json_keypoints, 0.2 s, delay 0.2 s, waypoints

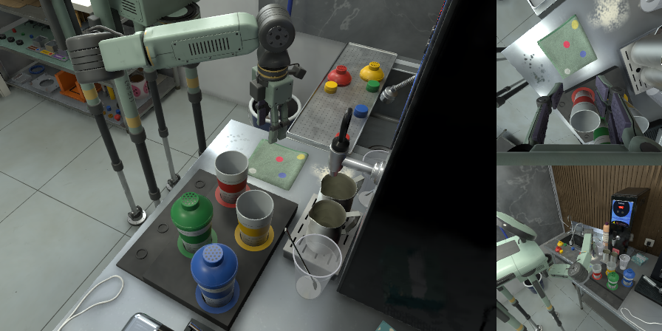R 610 -94 994, 0 0 -100, 94 -35 0, 56. Base. Camera 980 -653 1578, -42 54 -73, 79 61 0
{"arm": {"points": [609.7, -93.3, 1114.2, 574.0, -80.6, 994.2, 645.0, -106.8, 994.2]}, "base": [0.0, 0.0, 0.000]}

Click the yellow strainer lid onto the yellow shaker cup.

{"arm": {"points": [610.4, -36.1, 1106.2, 574.9, -23.0, 986.2, 645.9, -49.2, 986.2]}, "base": [-0.5, -0.1, 0.000]}
